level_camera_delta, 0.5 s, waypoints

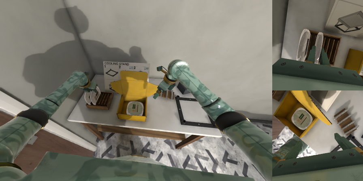R 158 453 388, -17 97 15, 65 0 76, 110. L -343 563 488, 3 95 30, 99 0 -11, 15. Base. Head 6 49. Camera 703, 0 75 66, 100 0 0

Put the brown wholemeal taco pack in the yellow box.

R500500500 L500425501500500500485 B500500500 E499500
